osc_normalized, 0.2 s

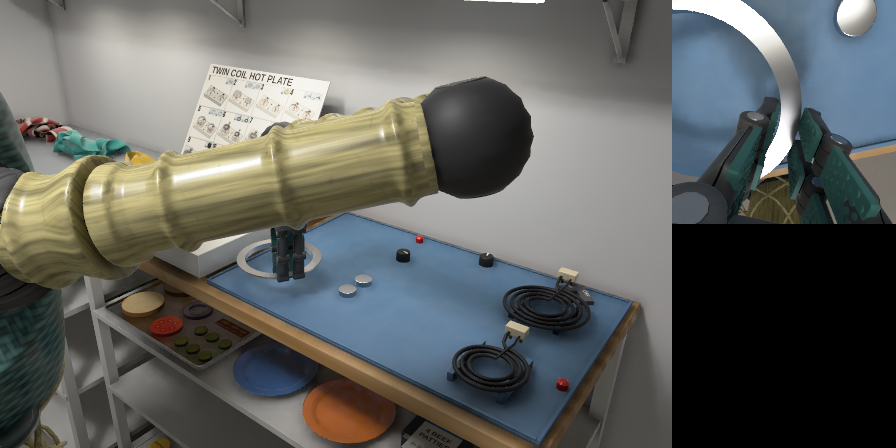R 536 -210 928, 0 0 -100, -51 -86 0, 20. Base. Camera -146 -884 1444, 71 58 -41, 63 -77 0

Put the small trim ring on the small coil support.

[0.004, 0.172, 0.159, 0.000, 0.000, 0.000, 1.00, 0.000, 0.000, 0.000]
